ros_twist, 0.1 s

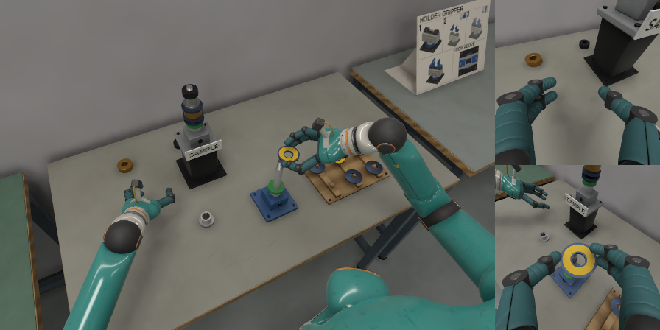R 503 -15 233, 49 63 -61, 84 -52 14, 45, tips 0 -32 145, 12 25 145, -12 35 147. L 571 340 92, 82 -22 -53, -26 -97 0, 61, tips 0 40 146, 12 -39 147, -12 -38 147. Base. Camera 41 234 824, 60 -18 -78, -26 -97 3

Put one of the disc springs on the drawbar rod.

right_twist: {linear: {x: -0.002, y: 0.045, z: -0.010}, angular: {x: 0.00, y: 0.00, z: 0.00}}
right_gripper: {position: 0.031}
right_thumb: {thumb_x: 0.000, thumb_y: 0.000, thumb_z: 0.000}
right_index: {index_x: 0.000, index_y: 0.000, index_z: 0.000}
right_middle: {middle_x: 0.000, middle_y: 0.000, middle_z: 0.000}
left_twist: {linear: {x: 0.000, y: 0.000, z: 0.000}, angular: {x: 0.00, y: 0.00, z: 0.00}}
left_gripper: {position: 0.062}
left_thumb: {thumb_x: 0.000, thumb_y: 0.000, thumb_z: 0.000}
left_index: {index_x: 0.000, index_y: 0.000, index_z: 0.000}
left_middle: {middle_x: 0.000, middle_y: 0.000, middle_z: 0.000}
cmd_vel: {linear: {x: 0.000, y: 0.000}, angular: {z: 0.00}}
